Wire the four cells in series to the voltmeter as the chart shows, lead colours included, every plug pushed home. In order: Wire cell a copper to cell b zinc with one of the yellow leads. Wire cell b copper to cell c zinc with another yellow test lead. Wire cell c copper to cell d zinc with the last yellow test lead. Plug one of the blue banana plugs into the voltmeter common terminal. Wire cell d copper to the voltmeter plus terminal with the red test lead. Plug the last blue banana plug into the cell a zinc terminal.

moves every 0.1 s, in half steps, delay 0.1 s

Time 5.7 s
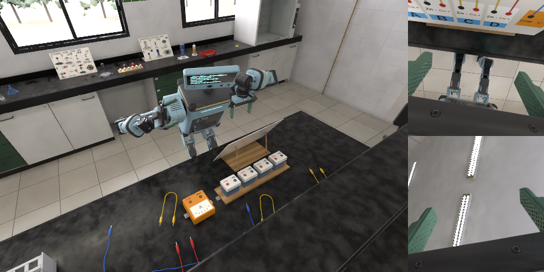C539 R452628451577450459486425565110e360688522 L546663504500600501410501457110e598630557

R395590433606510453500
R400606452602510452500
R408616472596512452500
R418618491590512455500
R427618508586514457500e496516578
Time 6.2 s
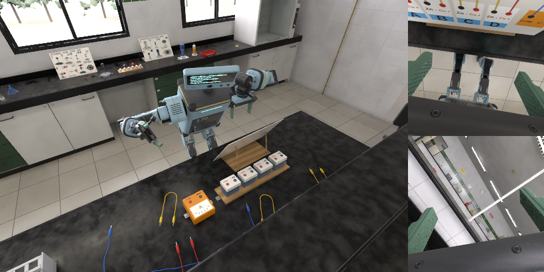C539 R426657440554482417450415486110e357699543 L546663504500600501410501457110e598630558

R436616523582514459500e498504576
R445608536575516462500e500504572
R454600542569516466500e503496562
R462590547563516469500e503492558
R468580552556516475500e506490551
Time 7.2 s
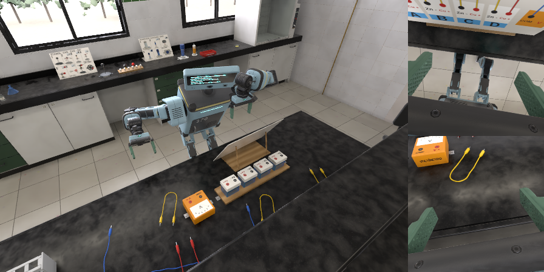C539 R406699462536550421412492454110e359697573 L546663505500600501410501457110e598631557

R494518522517506493500
R497512514508504497500
R498506506504502498500
hold
hold
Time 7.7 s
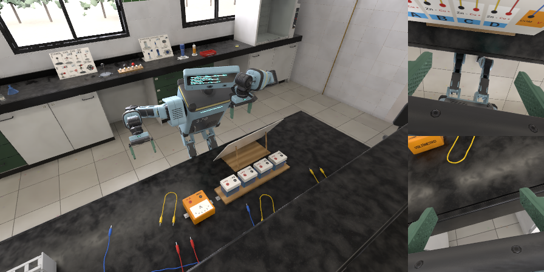C539 R405703466535557426410501457110e359696575 L546663504500600501410501457110e598631557

L517498465486490499500
L536496429472482498500e506498504
L553498412472484498500e504502498
L564496411478488496500e499508490
L569488419485492493500e493508487
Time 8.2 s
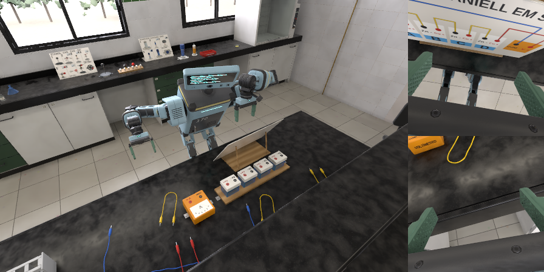C539 R405703466535557426410500457110e359696575 L557663488503599483415494448110e598632557

L570474435489498489500e487500489
L566462455493502487500e483492493
L554458472495506486500
L531472487
L510490495
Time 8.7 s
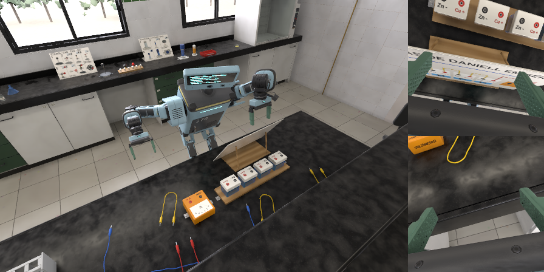C539 R405703466535557426410500457110e359696575 L572654477512597478414499449110e594630555

L502500498500500498500
hold
E502500
E519503
E545507
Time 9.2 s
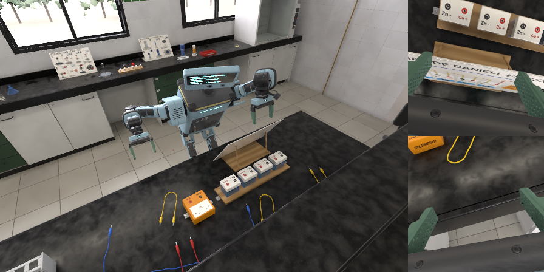C539 R405703466535557426410500457110e359696575 L572654477513597478414500449110e594630555

E569511
E575511
E558509
hold
hold
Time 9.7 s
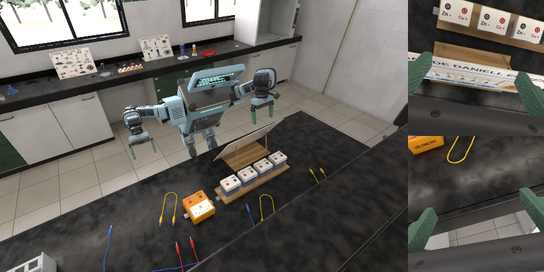C539 R405703466535557426410500457110e359696575 L572654477513597478414500449110e594630555

hold
hold
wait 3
B500499500
B500497499
B500493498
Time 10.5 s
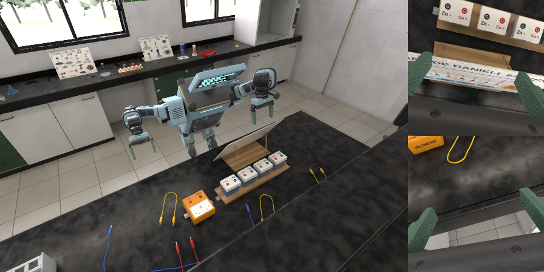C539 R404703466535557426410500457110e358696575 L571654477513597478414500449110e594630554

B500490498
B501487498
B501484497
B501481495
B501479495
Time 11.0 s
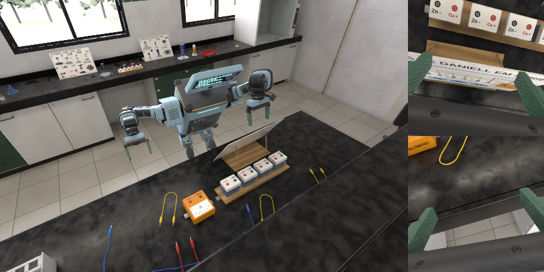C539 R395703463534557426409500459110e352696573 L562654471513597477413500450110e586630550

B501476495
B501473494
B501471493
B501470493
B501468493
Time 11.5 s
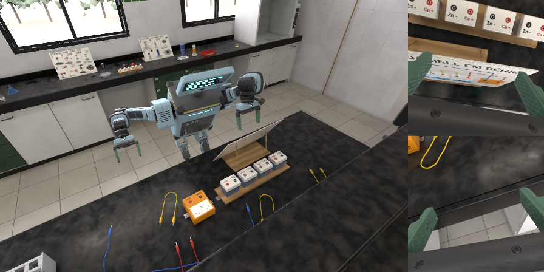C539 R378703458532557425408500461110e338696569 L545654463512597477412500453110e572630541

B501465493
B501464492
B501463492
B501462491
B501461491
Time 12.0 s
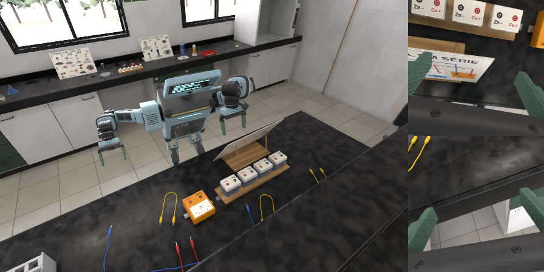C539 R358703453530557424407500463110e320696565 L526654453511597477411500455110e553630529

B501460491
B501460491
B501461491
B502461492
B502461492
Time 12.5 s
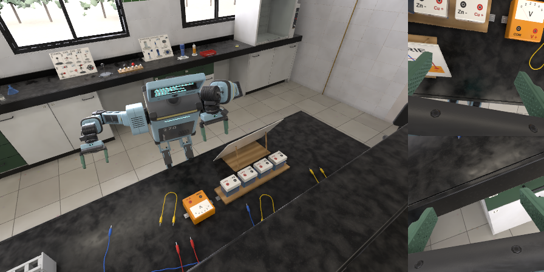C539 R332703447528557423406500467110e300696561 L500654441511597476409500458110e532630518

B501462491
B501463491
B501464492
B501465493
B501467493
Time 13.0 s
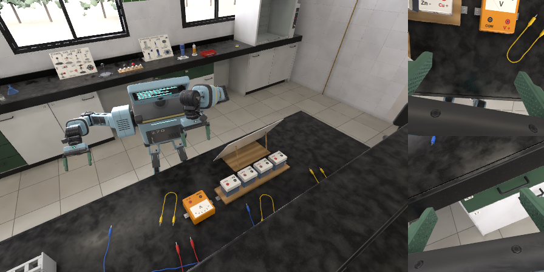C539 R310703443525557422405500469110e281696558 L477654432510597476408500461110e511630507

B501469493
B501471493
B501474494
B501476495
B501479495
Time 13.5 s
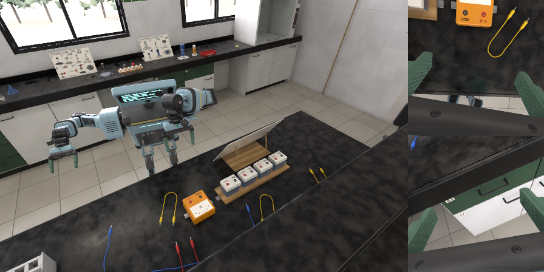C539 R294703441523557421404500472110e266696556 L460654426509597476407500463110e496630500

B501481496
B500484497
B500487497
B500490497
B500493498
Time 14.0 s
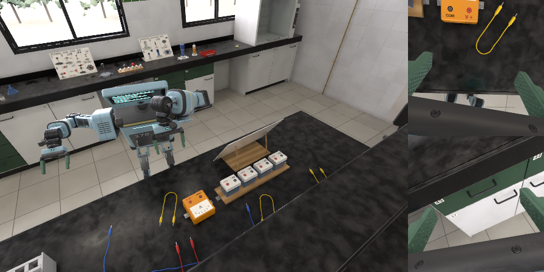C539 R285703440523557421404500473110e259696555 L452654423509597476407500464110e487630496

hold
hold
hold
hold
hold
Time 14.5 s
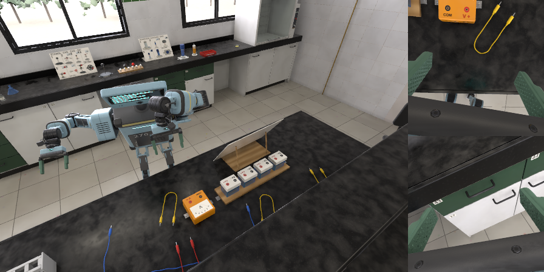C539 R285703440522557421404500473110e258696555 L452654423509597476407500464110e487630496

hold
hold
hold
R510490494481488493460
R523480485462476486460
R538468475457470482460
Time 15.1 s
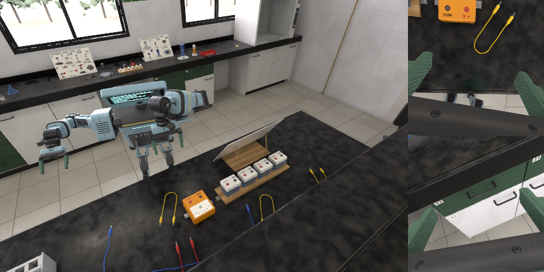C539 R287701439530549418406501467096e260703556 L452654423509597476407500464110e487630496

R557460466459468485460
R580454455460464487467
R597452449461462492500
R610456447463464498500e480522399
R616462446464466505500e477504392
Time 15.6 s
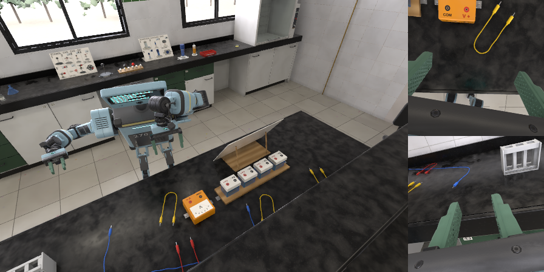C539 R307690428561512422422494438041e258716537 L451654423509597476407500464110e486630496

R620468447462468509500e481494385
R619474451464470511500e486484382
R609482457468474512500e490474392
R597490462472480513500e496466401
R586494467474484514500e501466413
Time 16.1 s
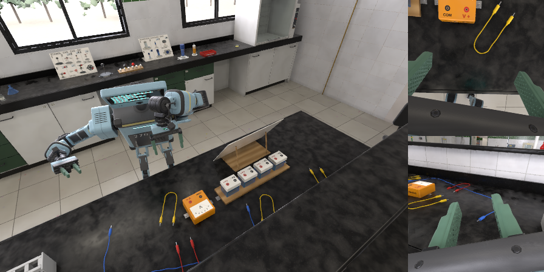C539 R338683415580496441443466425041e255710507 L451654422509597476407500464110e486630496

R573498474476488512500e505474427
R562500479480490511500e510482439
R557500482483492510500e516490442
R557500482481492509500e519500445
R559504481480490511500e531518440
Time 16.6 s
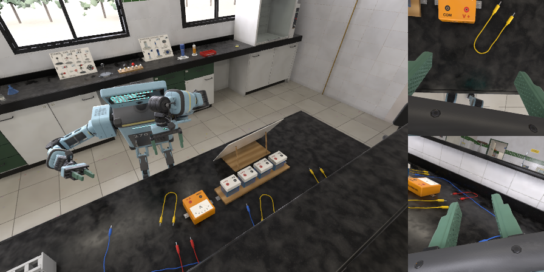C539 R358682409587493452456444430041e259706489 L451654423509597476407500464110e486630496

R565504480478490513500e544536437
R570506479478492513500e556552438
R577508477473492516500e569556436
R595512472465490522500e582548425
R612518468460490526500
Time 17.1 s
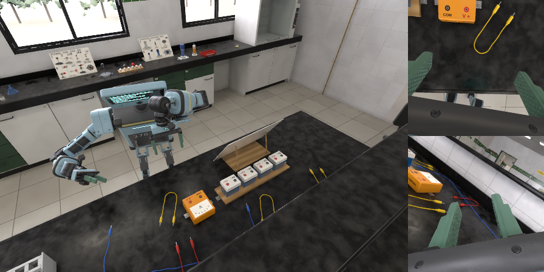C539 R375684403591494460469425441041e276719471 L451654423509597476407500464110e486630496

R616522469455492529500
R614524471454494531500
R609528471454496533500
R602530474454498533500
R596534476455500536500
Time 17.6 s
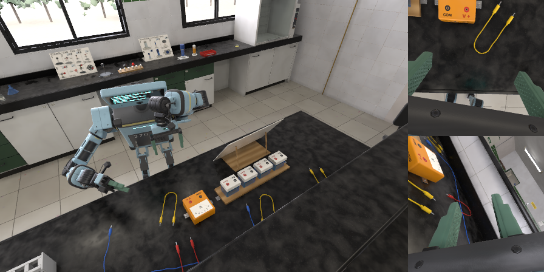C539 R405690395595504468497403477041e301721454 L451654423509597476407500464110e486630496

R589534476457500536500
R582534479459502537500
R578534480459502537500
R571536482460502539500
R565536482462502542500
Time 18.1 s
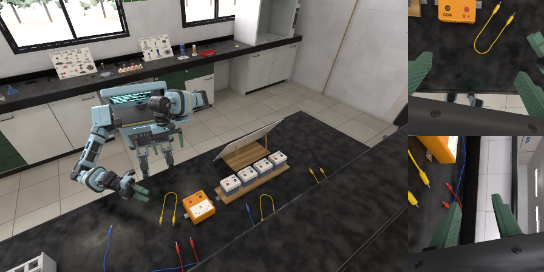C539 R430700389590524462533408521041e319715445 L451654423509597476407500464110e486630496

R556534484462504542500
R551530487464504542500
R544530489466504543500
R538528490467502545500
R532526490469502547500
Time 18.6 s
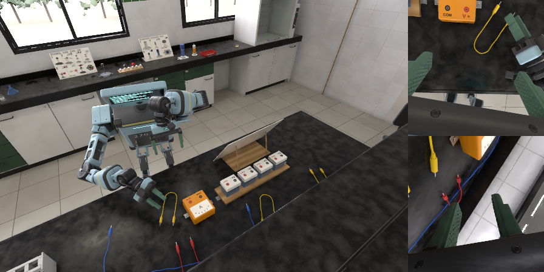C539 R443708386577540450562436545041e334707441 L451654423509597476407500464110e486630496

R525522490470504548500
R519522493472504548500
R512518495474502549500
R505516495476502550500
R501512496482502545500
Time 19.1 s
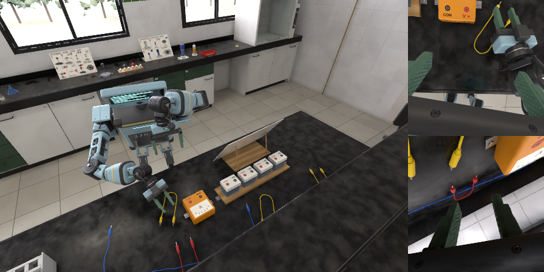C539 R448714384552556435583488555041e347696439 L451654423509597476407500464110e486630496

R500506500491500527500
hold
R498500499
hold
R501506498500502500500
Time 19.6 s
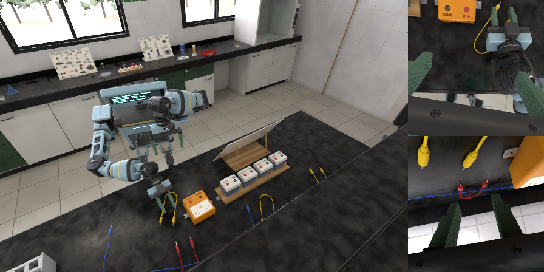C539 R448714383545559433583500555041e350694439 L451654423509597476407500464110e486630496

R503528495500504500500
R506550491500504500500
R509558490500506500500
R509554490
R508544492500502500500
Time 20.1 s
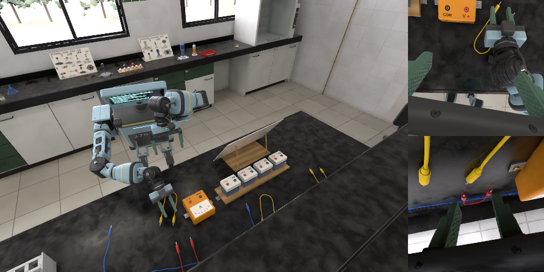C539 R449725382542559431585500552041e353699441 L451654422509597476407500464110e486630496

R505534491
R504524493
R502514494
hold
hold
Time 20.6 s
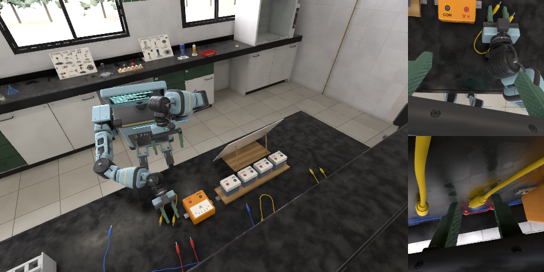C539 R451731380542559431586500552041e355701442 L451654423509597476407500464110e486630496

R500500500500500500460 L500500500500500500460
L500500500500500500460
L500500500500500500460
L500500500500500500460
R500502500 L500500500500500500460
